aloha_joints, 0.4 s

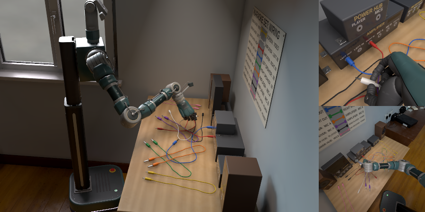R joints 27 39 -29 103 12 -91 120, 593 -280 870, 47 24 -85, 15 -97 -20, 0, tips 17 35 106, 18 56 109, 7 45 63, -10 43 56, -22 41 51. Torso joints 708. Base. Camera -11 -1751 1767, 23 86 -46, 97 -24 2
[0.466, 0.687, -0.499, 1.790, 0.218, -1.596, 2.093, 0.00, 0.017, 0.035, 0.106, 0.018, 0.056, 0.109, 0.007, 0.045, 0.063, -0.010, 0.043, 0.056, -0.022, 0.041, 0.051, 0.708, 0.000, 0.000, 0.000]

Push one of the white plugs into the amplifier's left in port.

[0.550, 0.563, -0.467, 1.461, 0.095, -1.626, 2.332, 0.00, 0.019, 0.046, 0.100, 0.021, 0.044, 0.101, 0.007, 0.045, 0.062, -0.010, 0.043, 0.056, -0.022, 0.042, 0.050, 0.709, 0.000, 0.000, 0.000]
